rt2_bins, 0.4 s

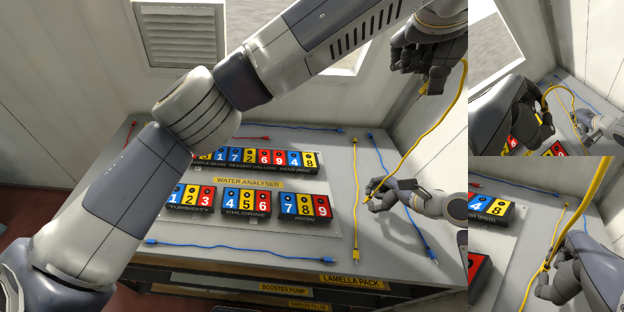R 469 -350 853, 9 38 -92, 98 -22 1, 11, tips 17 28 106, 18 63 108, 6 44 74, -10 40 66, -22 39 60. L 449 -279 1211, -11 -32 -94, -95 31 0, 2, tips 18 -34 107, 18 -57 109, 6 -45 63, -10 -43 56, -22 -42 51. Base. Camera 113 5 1388, 68 6 -73, 9 -100 0

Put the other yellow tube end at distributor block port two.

0 128 128 128 128 128 128 250 128 132 128 129 123 128 128 128 128 128 128 128 128 128 128 128 128 128 128 128 128 255 128 128 128 128 128 128 128 128 128 128 128 128 128 128 128 128 128 128
